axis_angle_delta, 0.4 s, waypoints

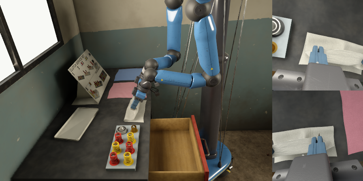R 393 29 883, 50 -8 -86, -17 -99 -1, 3. L 418 165 882, 49 -9 -87, -17 -98 1, 3. Base. Camera 434 1205 1545, -3 -88 -48, -99 9 -9

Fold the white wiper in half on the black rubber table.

right position: -2.5 0.3 -2.7; rotation: -0.27 -0.96 0.05 3.5; gripper: 0.5
left position: -2.4 0.7 -2.7; rotation: 0.04 -1.00 0.08 3.6; gripper: 0.4
base: 0.0 0.0 0.0
